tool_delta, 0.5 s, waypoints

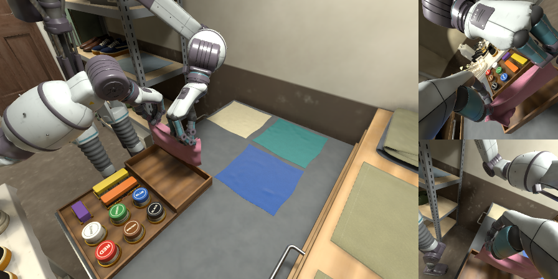R -224 410 603, -16 98 13, 67 1 75, 0, tips 23 66 148, 30 81 153, 6 65 152. L -68 410 497, 20 96 -18, 66 1 75, 0, tips 24 -56 152, 30 -76 153, 6 -61 155. Base. Camera 606, -1 64 77, 100 2 0

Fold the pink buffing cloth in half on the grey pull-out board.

R499461504500501500500t500506497i500494498m500499499 L500460504500500500501t500481491i499510497m500509495 B500500500
